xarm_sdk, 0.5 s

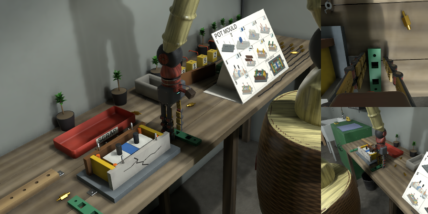R 493 -82 21, 0 0 -100, -36 -93 0, 46. Camera 144 901 693, 32 -81 -49, -94 -33 -7
arm.set_servo_cartesian([493.2, -82.2, 21.3, -179.8, -0.1, -21.3])
arm.set_gripper_position(295)

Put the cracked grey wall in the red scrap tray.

arm.set_servo_cartesian([493.8, -76.8, 118.9, -180.0, -0.3, -18.6])
arm.set_gripper_position(151)
